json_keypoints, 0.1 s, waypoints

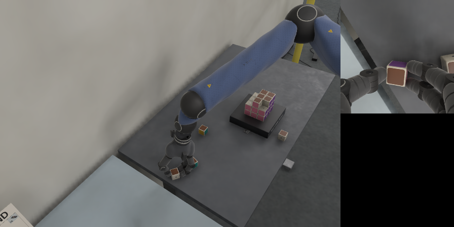R 758 169 33, 8 20 -98, -36 -91 -21, 29, tips 0 -27 176, 15 25 178, -15 24 178. Base. Camera 199 557 1013, 59 -41 -70, -64 -77 -8
{"arm": {"points": [749.1, 145.1, 150.2, 767.2, 191.4, 38.2, 749.2, 146.6, 27.7], "thumb": [0.0, -27.5, 176.0], "index": [15.2, 24.6, 177.7], "middle": [-15.2, 24.2, 177.7]}, "base": [0.0, 0.0, 0.000]}

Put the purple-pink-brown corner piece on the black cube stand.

{"arm": {"points": [747.5, 140.5, 159.6, 763.6, 179.9, 46.1, 751.1, 149.5, 38.8], "thumb": [0.0, -19.5, 174.4], "index": [15.2, 21.0, 176.8], "middle": [-15.2, 19.6, 176.7]}, "base": [0.0, 0.1, 0.000]}
